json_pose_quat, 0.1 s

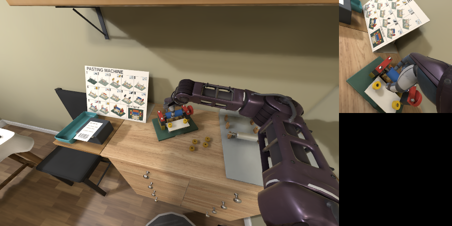R 544 -82 139, -1 1 -100, 94 33 -1, 25, tips 13 13 104, 13 65 105, 6 36 62, -9 34 56, -18 33 50. Base. Camera 134 -15 525, 72 -12 -68, -16 -99 0
{"arm": {"position": [0.544, -0.082, 0.139], "rotation": [0.006, -0.579, -0.815, 0.000], "gripper": 0.025, "thumb": [0.013, 0.013, 0.104], "index": [0.013, 0.065, 0.105], "middle": [0.006, 0.036, 0.062], "ring": [-0.009, 0.034, 0.056], "little": [-0.018, 0.033, 0.050]}, "base": [0.000, 0.000, 0.000]}

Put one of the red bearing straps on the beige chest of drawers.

{"arm": {"position": [0.568, -0.051, 0.137], "rotation": [0.002, -0.624, -0.781, -0.002], "gripper": 0.026, "ring": [-0.009, 0.034, 0.055]}}
